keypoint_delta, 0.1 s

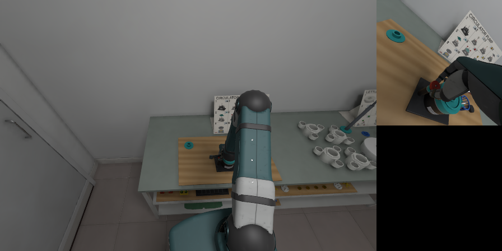R 205 867 542, 0 100 0, 15 0 99, 11, tips 15 29 125, 15 64 126, 7 45 69. Camera 1739, 0 73 68, 100 0 0

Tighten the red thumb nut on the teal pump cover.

R500500500499499495501499507t501495499i500503500m500500499
